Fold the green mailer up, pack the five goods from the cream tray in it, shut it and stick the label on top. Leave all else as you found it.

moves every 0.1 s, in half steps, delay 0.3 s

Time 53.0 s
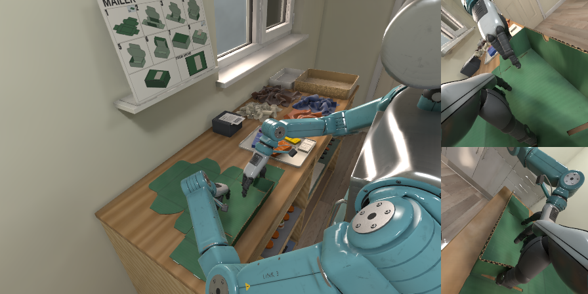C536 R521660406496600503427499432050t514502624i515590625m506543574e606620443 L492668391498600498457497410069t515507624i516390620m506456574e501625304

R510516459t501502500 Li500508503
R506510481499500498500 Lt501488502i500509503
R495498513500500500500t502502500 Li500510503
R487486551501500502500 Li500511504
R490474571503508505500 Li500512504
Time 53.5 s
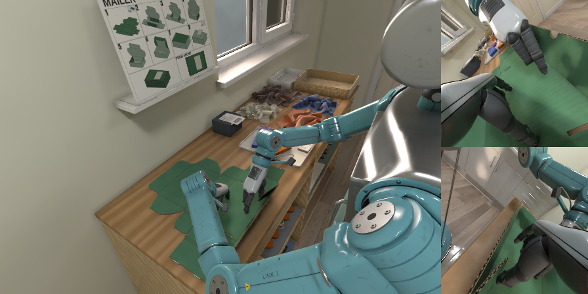C536 R521663391500600501436500424049t514503625i515590625m506543574e600623438 L492668391498600499457498410069t515507624i515391623m506456574e501625304

R500466576503522508500t501500500 Li500513504
R507446561503528508500t500499500 Li500513504
R510418542503522505500
R498424546501510504500 Li501513504
R481466573498500504500
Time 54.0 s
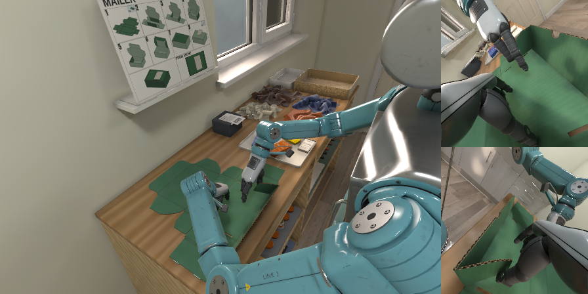C536 R521657405496600503429499430047t515504625i515590625m506543574e606619444 L492668391498600500456499410068t515509624i515395624m506456574e501626304

R467504598495494503500 Lt501486503i501512503
R464518607495490503500
R462520608495490503500 Lt501485503i501512503
R462520608495490503500
R468534592495492503500
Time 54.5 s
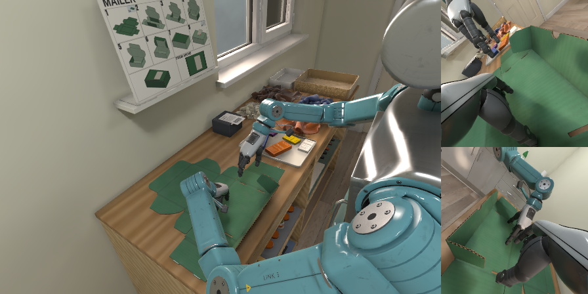C536 R518646420492600502425496434048t515504625i515590625m506543574e606613449 L492668391499600500457500410067t515509624i515398625m506456574e501626304

R478558565
R488562535500498500500 Li501512503
R495536513
hold
Li501512503
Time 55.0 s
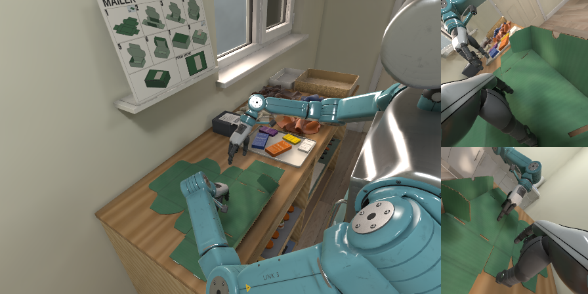C536 R510654444489599496431490428048t515504625i515590625m506543574e597610448 L492668391499600500457500410067t515509624i515398625m506456574e501626304

R498504501
R497506502t500500499i500497496
R497518502t500503495i500492487 Lt500485503i501512502
R498532501t501509488i501489483
R498542501t500511483i501490486
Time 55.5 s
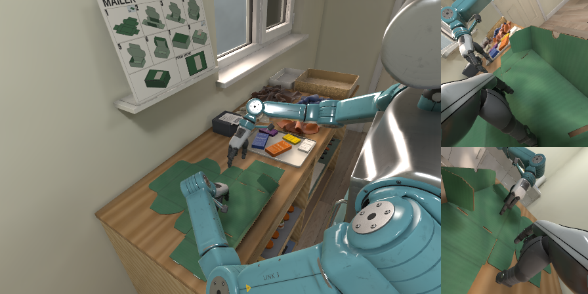C536 R510658446490599497431491428048t515504625i515590625m506543574e596611446 L492668391499600501457500410067t515509624i515399625m506456574e501626304

R498542501t500510486i500497493 Li502512502
R497538500t499503492i500497498
R497534500t500503497i500499500 Li502513503
R497532500t500501500i500497500
R496530498t501503500i501495499m500500498
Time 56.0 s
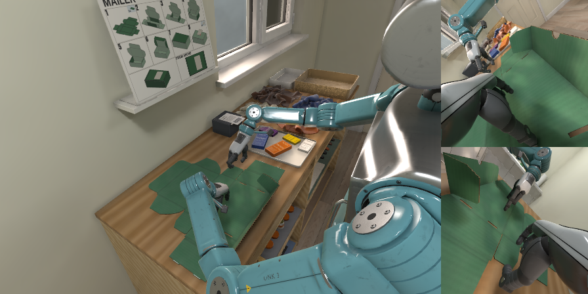C536 R510665446490599497431491428030t516515609i516576607m506543574e595614444 L492668391499600501457500410067t515509624i515399625m506456574e501626304

R491520494t500501500i500500501m500500501 Li501513503
R490512490t501501500i500501500m500500501
R487512485m500500501 L501530494
R488510484i500501500 Lt501485503
R492506489502498499500 L502530496
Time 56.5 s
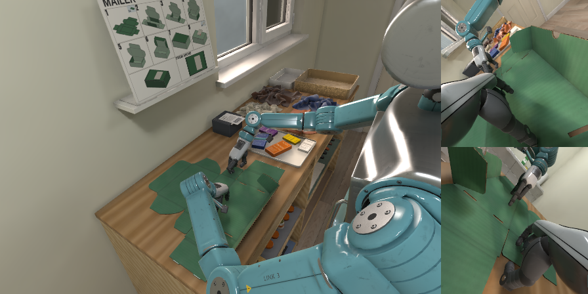C536 R509672445490599497431491428025t516518606i517573607m506543573e593615442 L492668391499600501457500410066t515509624i515399625m506456574e501626304

R493502490502498499500
R492494489504500495500 Lt501484503
R491484487507502493500
R488474484513502491500t502503499 L501530494
R487468482515502490500
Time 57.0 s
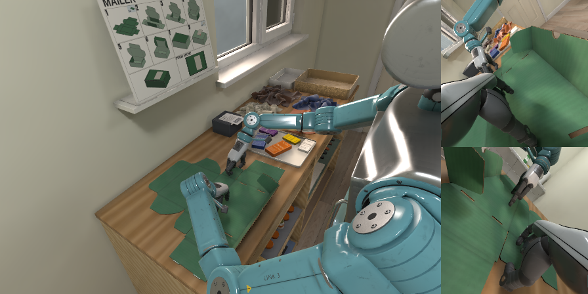C536 R508671443491600499431493428027t516517607i516575608m506543574e592615442 L492668391499600501457501410067t515509624i515400625m506456574e502626304

R482466478516502488500t502505498 Lt501483503
R481468474518502487500t502506497e476474505 Li502510502
R478470469518502487500
R477476467515500487500t502507496 L500530493i501510502
R473484463515502487500
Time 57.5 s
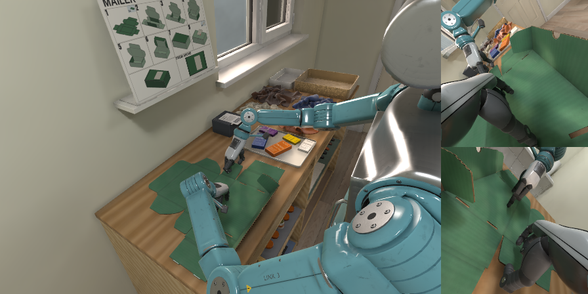C536 R507665442499599511430508429029t515515608i516575608m506543574e591612443 L492668392499600501457501410066t515509624i515400625m506456574e502626304

R472492461518502487500t502504498 L500530493
R471502459518502487500t503503499
R472510461515502487500t503501500 L500530493
R473518463507500493500t502500500
R474524464497500500500t501498501
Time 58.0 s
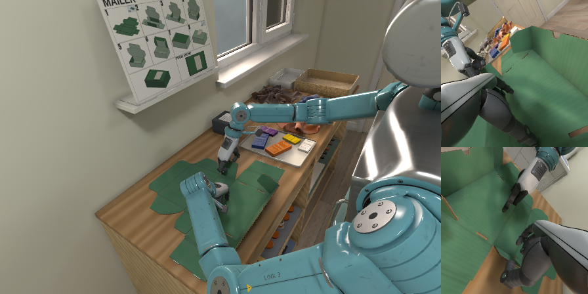C536 R502657435510596527431527432023t516521605i516575608m506543574e581606442 L492668391499600501457501410066t515509624i515399625m506456574e502626304

R474528467487500509500t501497502 Li501511503
R477532467479500515500t501496502
R480536472473498517500t501495503
R480532475472498520500t500497502
R483534480476498517500t499498501 Lt500485503
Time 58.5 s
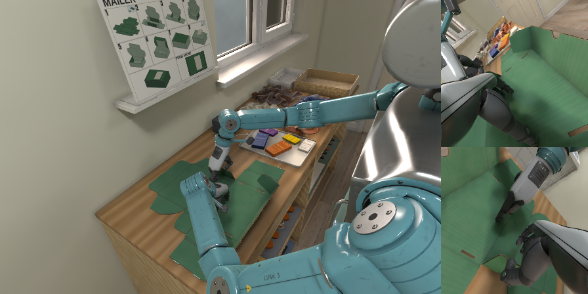C536 R495658425513595530432530433021t517523604i516575608m506543574e573605435 L492668391499600501457500410066t515508624i515399625m506456574e501626304

R488536487479498515500
R493534493485500510500t499499500 Li501509502
R496530498490500507500t499500500 L500530493t500486502
R498520501t499500500
R500510503 Li500507502
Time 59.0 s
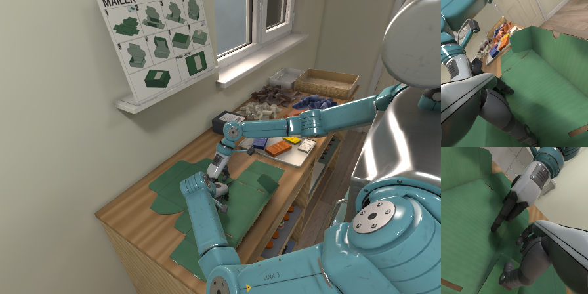C536 R490667418498600509431505428026t517518607i516575608m506543574e576613431 L492668391499600501457500410065t515508624i515400626m506456574e501626304

R502484506t499500500
R505454511 Lt501485503i501506501
R512426523498500501500t499500500 Li501506501
R524422537 Li501505501
R550444553t500501500 Lt500486503
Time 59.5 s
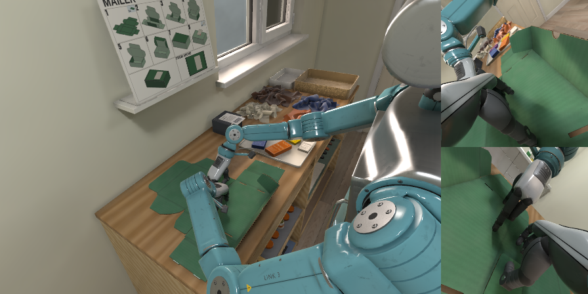C536 R490667418495600505431500428026t516518607i516575608m506543574e578613433 L492668391499600501457500410065t515509624i515401626m506456574e501626304

R575472564e574494555
R591490565 Li500504501
R594498563497500500500 Li500503500
R598506555496498501500
R603518547494498502500 Li501503500
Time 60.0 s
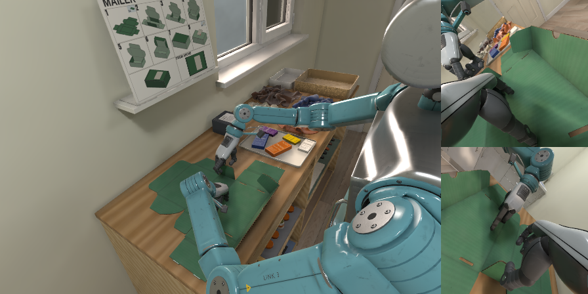C536 R501653428494600504430499428026t516518606i516575608m506543574e588611443 L492668391499600501457500410065t515508624i515401626m506456574e501626304

R602528540493496500500 Li501502499
R598538538490494500500 Li501500499
R586558534488486497500 Li501500499
R571570530488480494500
R541550520492484496500 Lt500488502
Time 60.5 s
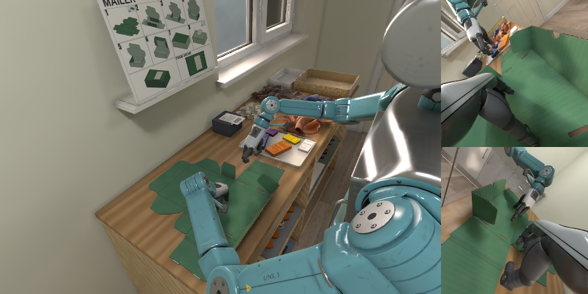C536 R527655442492600501432495427025t516519606i516575608m506543574e614612451 L492668391499600501457500410065t515508624i515400626m506456574e501626304

R514522510 Li500502501
Lt500489502i500503502
R497502500
Lt500490502
hold
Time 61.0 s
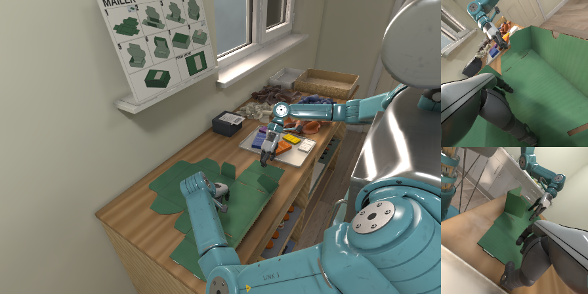C536 R542666447494600492440490421025t516519606i516575608m506543574e623613450 L492668391499600500457500410065t515507625i515398624m506456574e501626304

R496508501 Li500503501
R492520496 Lt500490502
R491530494500500497500
R495532496 Lt500490502
R497524500500500500500 Lt500491502
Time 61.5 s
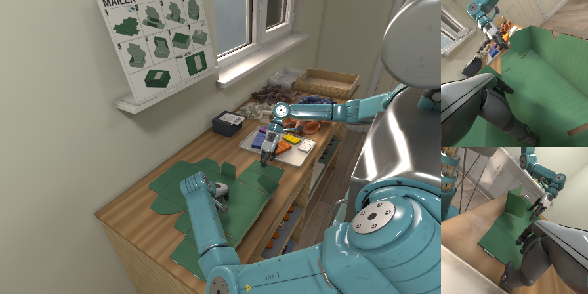C536 R542667447495600493440491421025t516519606i516575608m506543574e623613450 L492668391499600500457500410065t515507625i515399625m506456574e501626304

R497514500
R494510495
R490510490 L502530499
R491510487t501499501
Lt500491501i501502500
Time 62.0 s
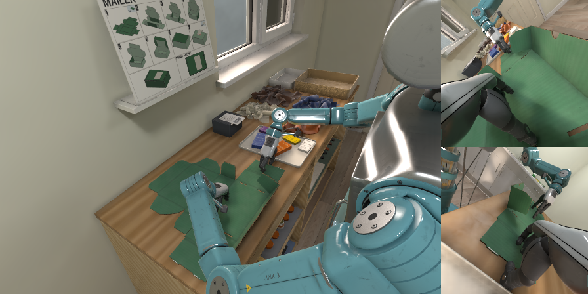C536 R542672446495600493440492421025t516519606i516575608m506543574e621615449 L492668391499600500457500410065t515507625i515399625m506456574e501626304

Rt500501500
hold
Rt500502500 Lt501490502
R493512490t500503500 Li501499499
R492510489t500503499 L502530496t501489503i501499499
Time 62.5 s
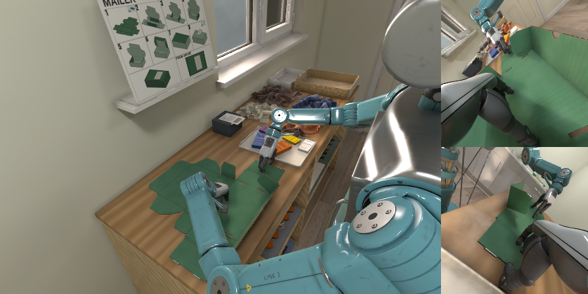C536 R541671446495600494440493421027t517517607i516575608m506543574e621615449 L492668391499600501457500410066t515509624i515401626m506456574e502626304

R491510487 Lt501488503i501498499
Rt500504499 L502530496i501497498
R492510486t499505499 L503530498t501487503i501495498
R492506486499498498500 Li502494497
R491504484500498497500 Lt502486503i502492497
R490494485505498497500t500506498 Li502491496
R488484484508500494500t500507498 Lt502486503i502490496
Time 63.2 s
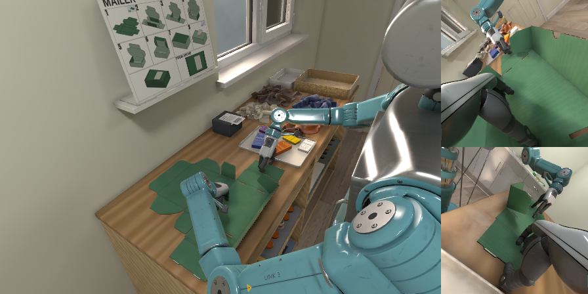C536 R541671446496600494440493421028t517516607i516575608m506543574e620615449 L493668392499600501457501410066t515510624i515402626m506456574e502626304

R484474482511500492500t500508497 Lt501485503i501490495
R483470476512500489500t500509496 Li501489495
R480466472513498488500
R478466469516498488500t500510495 L503528498t502484503
R479470478520500486500t500501499e467482509 L502526496i500500501
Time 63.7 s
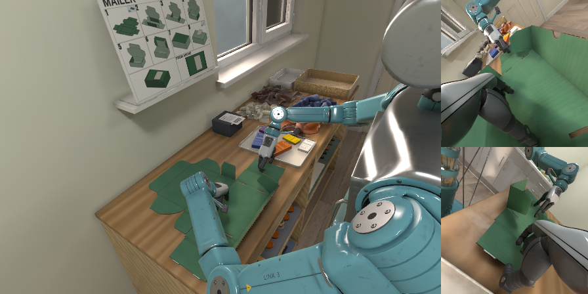C536 R540669445501600502439502420029t517515608i516575608m506543574e620613450 L492668391499600501457500410068t515509624i516397625m506456574e501626304

R486476483516500488500t500496502 L501526494i500503502
R503490508497500500500 L500526493t503483503i500505502
R520506532479500512500t500496502 L500526493i499507503
R529528548471500521500 Li499508503
R526542543467500523500t500499500 Li499510504
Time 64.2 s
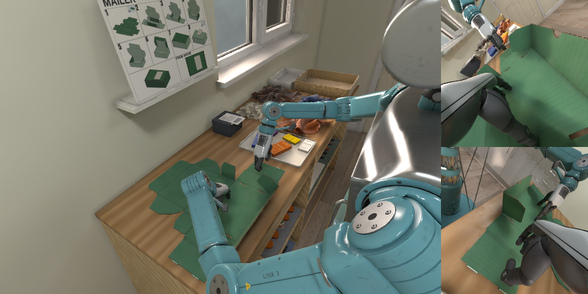C536 R537660439511598517441520422022t517522605i516575608m506543574e613610452 L492668391498600499457498410072t514509624i516389621m506456574e501625304

R514548522469502522500 Li499511504
R498542501472502520500 Li499512504
R487524485474500519500 Li499513504
R480504475474500519500 Lt503484503i500513504
R479478474480500514500 Lt503485503i500513504
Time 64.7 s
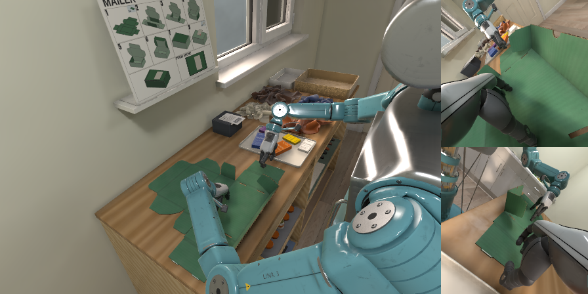C536 R542667447495600493440492420025t517519607i516575608m506543574e622613450 L492668391498600499456498410070t515509624i516392623m506456574e501625304

R480456475490500507500 Li500513503
R476440470505500497500 Lt503485503i500513503
R472434464515500487500 Li500514503
R466436456525498480500
R460440448528498477500 Li501515503
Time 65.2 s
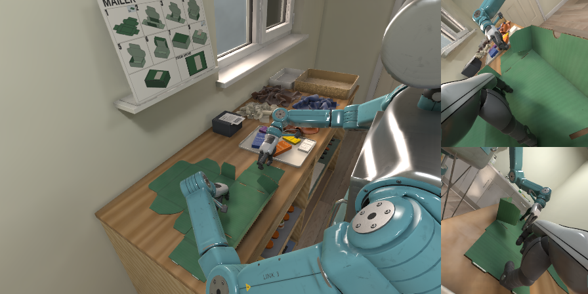C536 R537663439482595475443470424025t517519606i516575608m506543574e621616448 L492668391499600500456500410069t515510624i515396624m506456574e501626304

R454448439531500478500
R451460434531500478500 Li501515504
R447474430531500478500 Li501515504
R447486430529500479500 Li501515504
R459496446523500484500
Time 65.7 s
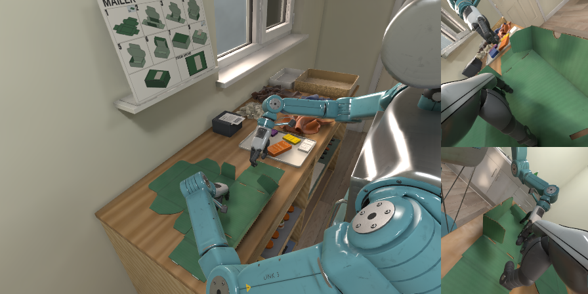C536 R529649428498600496440496420025t517519606i516575608m506543574e612610451 L492668391499600501456500410069t515510624i515397624m506456574e501626304

R475498469515500490500 Li501514503
R490476490502500499500
R497452500490500507500e505482514
R500442503484500512500
R496448501484500512500
